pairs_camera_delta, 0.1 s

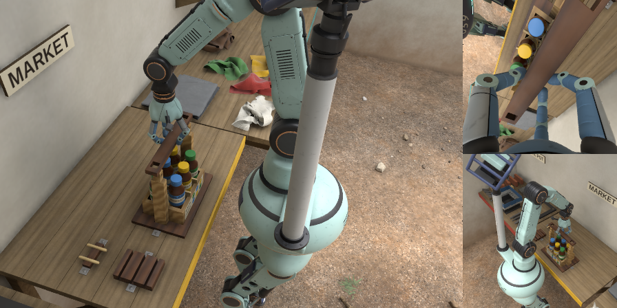R -189 -47 1137, -4 73 69, -96 -23 18, 32, tips 0 -32 146, 14 14 143, -14 14 143. Base. Camera 1041, 8 -72 -69

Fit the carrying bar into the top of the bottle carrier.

position x=+1 y=+0 z=+0 rotation rx=-0.4 ry=+0.3 rz=+0.1 grip=-15 thumb thumb_x=+0 thumb_y=+19 thumb_z=-7 index index_x=-6 index_y=-9 index_z=-4 middle middle_x=+6 middle_y=-11 middle_z=-4 | base forward=+0 left=+0 turn_left=+0.0
